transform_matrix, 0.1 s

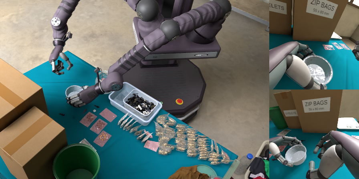R 165 -623 101, 51 43 -74, 65 -76 0, 11, tips 16 22 121, 16 62 123, 6 35 80, -9 32 70, -22 31 63. L 264 -584 43, -54 -54 -64, -71 71 0, 84, tips 15 7 140, 21 -93 140, 4 -91 141, -12 -87 136, -28 -90 120. Camera 1230 -526 1210, -63 17 -76, 16 98 9
right matrix: 0.567 0.646 0.510 0.165 0.483 -0.763 0.430 -0.623 0.667 0.002 -0.745 0.101; gripper: 0.011; thumb: 0.016 0.022 0.121; index: 0.016 0.062 0.123; middle: 0.006 0.035 0.080; ring: -0.009 0.032 0.070; little: -0.022 0.031 0.063
left matrix: -0.456 -0.707 -0.540 0.264 -0.454 0.707 -0.542 -0.584 0.766 -0.002 -0.643 0.043; gripper: 0.084; thumb: 0.015 0.007 0.140; index: 0.021 -0.093 0.140; middle: 0.004 -0.091 0.141; ring: -0.012 -0.087 0.136; little: -0.028 -0.090 0.120

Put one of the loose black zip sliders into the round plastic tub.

right matrix: 0.485 0.764 0.426 0.194 0.594 -0.645 0.480 -0.600 0.642 0.020 -0.767 0.096; index: 0.016 0.061 0.123; little: -0.022 0.032 0.063
left matrix: -0.444 -0.725 -0.526 0.296 -0.466 0.688 -0.556 -0.572 0.765 -0.002 -0.644 0.067; gripper: 0.069; thumb: 0.015 -0.003 0.142; index: 0.021 -0.085 0.141; middle: 0.004 -0.087 0.140; ring: -0.012 -0.088 0.136; little: -0.028 -0.089 0.120
